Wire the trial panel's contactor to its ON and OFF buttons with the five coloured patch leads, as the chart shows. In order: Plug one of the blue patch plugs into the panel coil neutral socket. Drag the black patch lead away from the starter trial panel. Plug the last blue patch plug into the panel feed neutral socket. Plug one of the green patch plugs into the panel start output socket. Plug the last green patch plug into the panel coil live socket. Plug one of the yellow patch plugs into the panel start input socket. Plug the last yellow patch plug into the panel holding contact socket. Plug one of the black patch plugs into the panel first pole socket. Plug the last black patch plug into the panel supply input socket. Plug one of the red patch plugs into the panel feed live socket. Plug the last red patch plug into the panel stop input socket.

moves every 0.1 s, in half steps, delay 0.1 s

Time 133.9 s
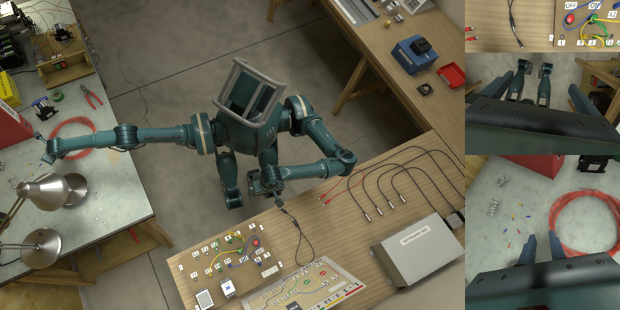C566 R304834403447582523540500592026e409770388 L535821347500600500402500482110e610784368

B498465433
B499467436
B499468438
B499469441
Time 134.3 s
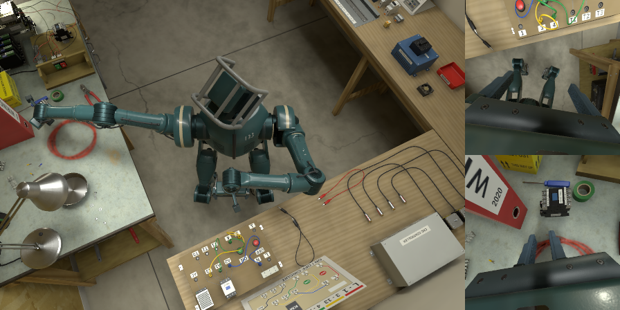C566 R287834447453582533558500582026e387770411 L502821345500600500400500502110e579783349

B499471445
B499474449
B499475452
B499478457
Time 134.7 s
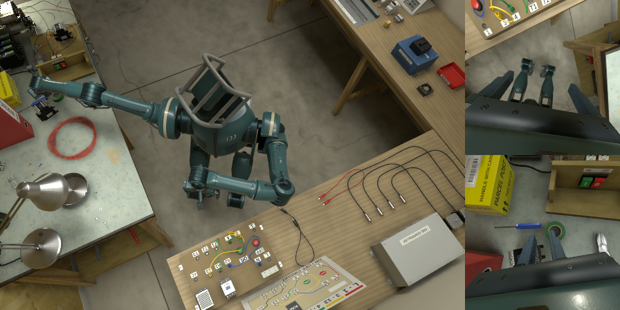C566 R280834485459582541571500571026e372770434 L475821348500600500402500519110e550783339

B499480461
B500482466
B500485472
B500488477
